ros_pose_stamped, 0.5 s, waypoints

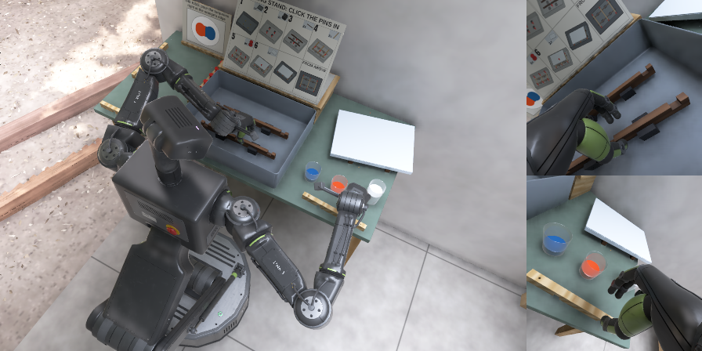R 292 -471 889, 4 0 -100, 100 -7 4, 37, tips 15 21 124, 24 73 126, 6 73 125, -10 40 66, -21 39 60. L 392 -39 870, 8 0 -100, -100 1 -8, 35, tips 15 -22 124, 24 -72 126, 6 -72 125, -10 -40 66, -21 -39 60. Base. Camera -415 -462 2002, 51 21 -84, 46 -89 6
right_pose: {position: {x: 0.2919, y: -0.4708, z: 0.8890}, orientation: {x: 0.732, y: 0.681, z: 0.015, w: 0.012}}
right_gripper: {position: 0.0370}
right_thumb: {thumb_x: 0.0150, thumb_y: 0.0208, thumb_z: 0.1245}
right_index: {index_x: 0.0238, index_y: 0.0726, index_z: 0.1255}
right_middle: {middle_x: 0.0060, middle_y: 0.0731, middle_z: 0.1254}
right_ring: {ring_x: -0.0103, ring_y: 0.0401, ring_z: 0.0661}
right_little: {little_x: -0.0211, little_y: 0.0387, little_z: 0.0597}
left_pose: {position: {x: 0.3915, y: -0.0391, z: 0.8702}, orientation: {x: -0.704, y: 0.709, z: -0.028, w: 0.029}}
left_gripper: {position: 0.0346}
left_thumb: {thumb_x: 0.0153, thumb_y: -0.0222, thumb_z: 0.1244}
left_index: {index_x: 0.0239, index_y: -0.0717, index_z: 0.1256}
left_middle: {middle_x: 0.0061, middle_y: -0.0719, middle_z: 0.1254}
left_ring: {ring_x: -0.0098, ring_y: -0.0401, ring_z: 0.0659}
left_little: {little_x: -0.0214, little_y: -0.0389, little_z: 0.0597}
base: {forward: 0.0000, left: 0.0000, turn_left: 0.000}

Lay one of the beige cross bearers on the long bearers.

right_pose: {position: {x: 0.2917, y: -0.4715, z: 0.8598}, orientation: {x: 0.732, y: 0.681, z: 0.016, w: 0.013}}
right_gripper: {position: 0.0377}
right_thumb: {thumb_x: 0.0151, thumb_y: 0.0202, thumb_z: 0.1245}
right_index: {index_x: 0.0239, index_y: 0.0729, index_z: 0.1256}
right_middle: {middle_x: 0.0060, middle_y: 0.0735, middle_z: 0.1255}
right_ring: {ring_x: -0.0107, ring_y: 0.0402, ring_z: 0.0661}
right_little: {little_x: -0.0215, little_y: 0.0386, little_z: 0.0595}
left_pose: {position: {x: 0.4052, y: -0.0004, z: 0.9250}, orientation: {x: -0.768, y: 0.639, z: -0.026, w: 0.028}}
left_gripper: {position: 0.0382}
left_thumb: {thumb_x: 0.0154, thumb_y: -0.0201, thumb_z: 0.1243}
left_index: {index_x: 0.0239, index_y: -0.0735, index_z: 0.1255}
left_middle: {middle_x: 0.0061, middle_y: -0.0737, middle_z: 0.1254}
left_ring: {ring_x: -0.0099, ring_y: -0.0404, ring_z: 0.0657}
left_little: {little_x: -0.0208, little_y: -0.0392, little_z: 0.0591}
base: {forward: 0.0005, left: -0.0008, turn_left: 0.000}
